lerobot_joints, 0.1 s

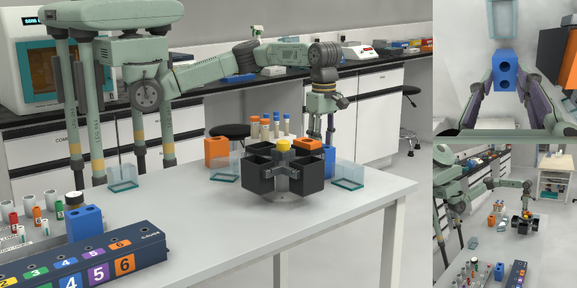R joints -69 106 89 78 74 94 -7, 743 279 898, -1 0 -100, -5 -100 0, 40. Torso joints 592. Base. Camera 1644 -695 1302, -79 54 -29, 57 82 -4
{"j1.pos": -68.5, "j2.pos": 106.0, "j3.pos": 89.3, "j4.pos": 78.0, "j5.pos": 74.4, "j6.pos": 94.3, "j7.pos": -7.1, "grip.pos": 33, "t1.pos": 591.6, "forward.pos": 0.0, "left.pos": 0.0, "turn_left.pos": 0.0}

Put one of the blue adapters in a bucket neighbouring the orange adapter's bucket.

{"j1.pos": -68.5, "j2.pos": 106.0, "j3.pos": 89.3, "j4.pos": 78.0, "j5.pos": 74.4, "j6.pos": 94.3, "j7.pos": -7.1, "grip.pos": 23, "t1.pos": 591.6, "forward.pos": 0.0, "left.pos": 0.0, "turn_left.pos": 0.0}
